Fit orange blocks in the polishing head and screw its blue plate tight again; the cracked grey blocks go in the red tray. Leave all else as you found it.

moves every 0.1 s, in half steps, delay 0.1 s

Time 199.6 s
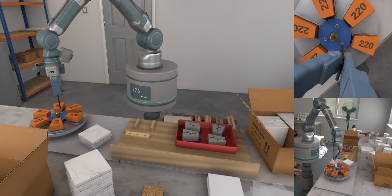C525 R395602474500600502472498596004e451477522

R502510501500496500500
R500520500500492500500
R500524500
R504516501
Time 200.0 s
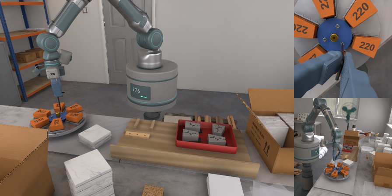C525 R394605474500600502468498595004e449479521

R507510504
R505506503
R504506501
R502506501
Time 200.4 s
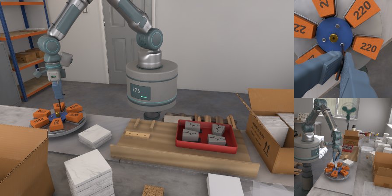C525 R395607474500600502468498595004e449480521

R502504501
hold
hold
R504500499500526500500
R504500499500556500500
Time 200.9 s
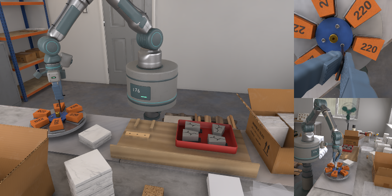C525 R395608474500600502469498595004e448480520

R505500497498588499500
R503500495498606499500
R502500494498616499500
R502500494498618499500
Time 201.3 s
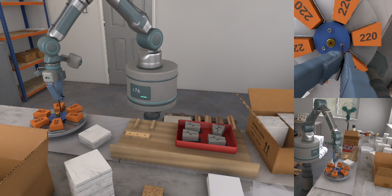C525 R395608473501600502530498595004e448480520

R499500496498618499500
R499500496498618499500
R497500495498618499500
R497500497498618499500
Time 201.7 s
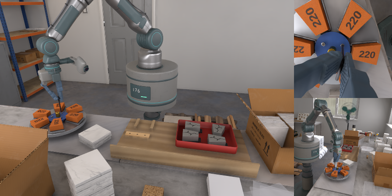C525 R395608472502600501585498552004e448481520

R496500499498618499500
R496500499498618499500
R496500501498618501500
R497500503498618501500
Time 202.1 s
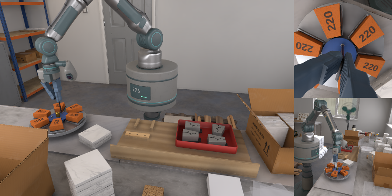C525 R393608471502600500593498464004e447481520

R497500503498618501500
R497500503498618501500
R497500505500618500500
R498500506500618500500
